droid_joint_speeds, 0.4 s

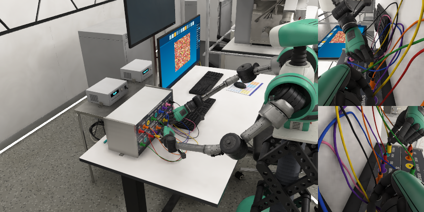R joints 68 18 -99 53 16 2 -2, 678 -20 59, 82 -1 -57, 3 100 3, 0, tips 18 41 106, 19 51 106, 7 45 63, -10 43 56, -22 42 51. L joints 41 32 -47 56 -47 40 33, 639 163 66, 78 -25 -57, 10 95 -29, 0, tips 17 -40 107, 19 -51 108, 7 -44 65, -10 -42 58, -22 -41 52. Torso joints 346. Base. Camera 1 1392 1031, 41 -78 -48, -90 -43 -6

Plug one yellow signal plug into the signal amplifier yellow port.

[0.05, -0.13, -0.14, -0.26, 0.05, 0.15, 0.10, 1.00, 0.000, 0.000, 0.000, 0.000, 0.000, 0.000, 0.000, 0.000, 0.000, 0.000, 0.000, 0.000, 0.000, 0.000, 0.000, 0.02, -0.02, 0.00, -0.05, 0.00, 0.02, -0.01, 1.00, 0.000, 0.000, 0.000, 0.000, 0.000, 0.000, 0.000, 0.000, 0.000, 0.000, 0.000, 0.000, 0.000, 0.000, 0.000, 0.000, -0.001, 0.000, 0.000]
